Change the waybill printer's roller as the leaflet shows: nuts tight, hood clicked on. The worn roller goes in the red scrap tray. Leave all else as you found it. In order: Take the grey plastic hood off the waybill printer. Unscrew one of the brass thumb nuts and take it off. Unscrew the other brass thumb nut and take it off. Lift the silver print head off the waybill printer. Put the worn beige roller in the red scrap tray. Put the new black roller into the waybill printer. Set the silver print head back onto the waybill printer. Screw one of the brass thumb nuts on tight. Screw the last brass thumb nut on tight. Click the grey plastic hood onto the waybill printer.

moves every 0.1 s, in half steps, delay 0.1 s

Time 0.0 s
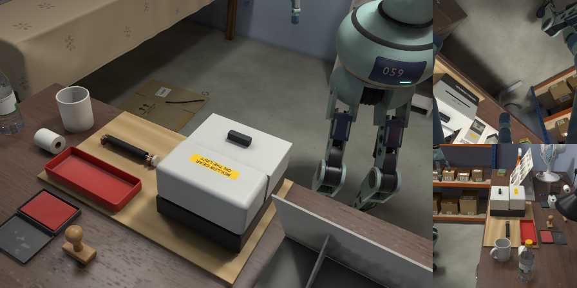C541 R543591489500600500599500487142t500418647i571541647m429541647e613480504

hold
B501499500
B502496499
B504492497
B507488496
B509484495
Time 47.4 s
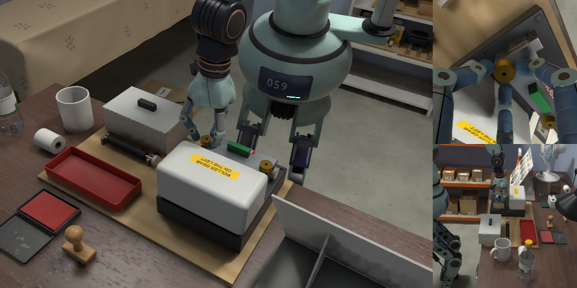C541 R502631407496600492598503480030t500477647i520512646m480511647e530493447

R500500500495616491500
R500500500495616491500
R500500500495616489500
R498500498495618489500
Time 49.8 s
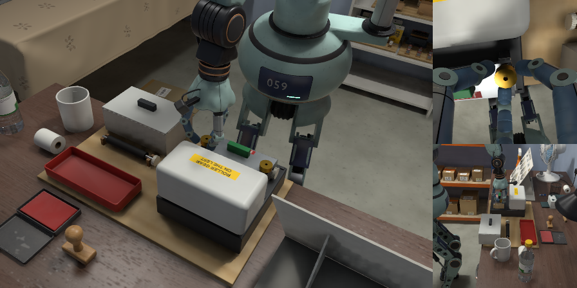C541 R501633407496600492461506592025t500481646i518510647m482510647e529494446

Rt500501500i497498499m503499499
Rt500506497i491494495m509495495
Rt500511494i485491491m515491492
R500500500500484500500t500512494i483491491m516491491
R500500500502456504500
R500500500505426507500i484491491
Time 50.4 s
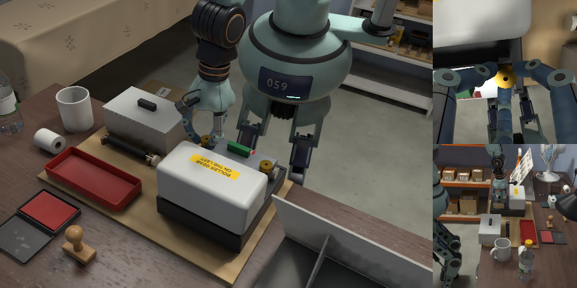C541 R501633407496600492457506590021t500482646i516510646m483509646e529494446

R502498500505400507500m516493492
R500498500505388507500i486490492
R500500500505384509500
R500500500505382509500
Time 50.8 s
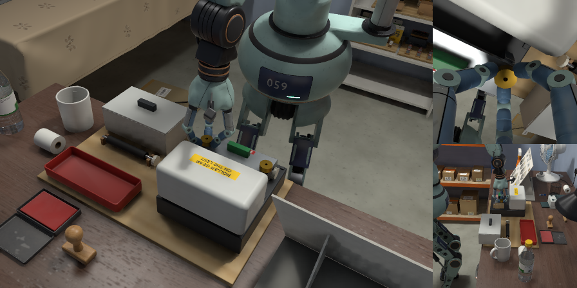C541 R501633407496600492409500542021t500482646i515510646m482508646e529495446

R500498500505382509500
R500498500505384509500
R500500498505382511500i487489491m517494491
R500500498505382511500
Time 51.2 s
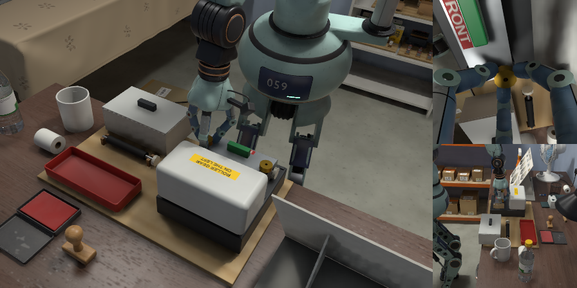C541 R502633407496600493410493457021t500483646i515510646m482509646e529494446

R498498498505382509500
R498498498505382509500
R500500498505382509500
R500500498505382509500
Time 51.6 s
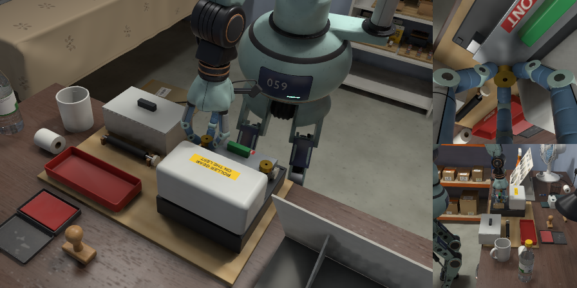C541 R502633407496600493489492401021t500482646i515509646m483509646e529495446

R500498498503382510500
R500498498503384510500
R500500498505382511500i488490493m517494492
R500500498505382511500
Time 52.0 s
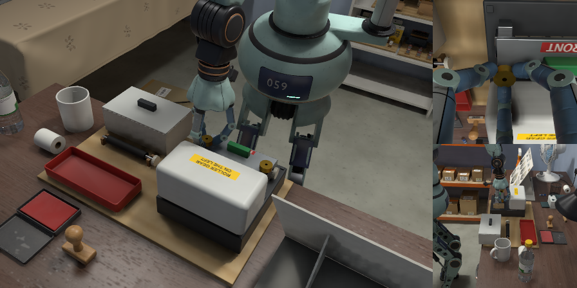C541 R501633407496600492570497429021t500482646i515509645m483509646e529494446

R500500498505382509500
R500500498505380509500
R502500498505382509500i486491493m515493492
R502500498503392510500
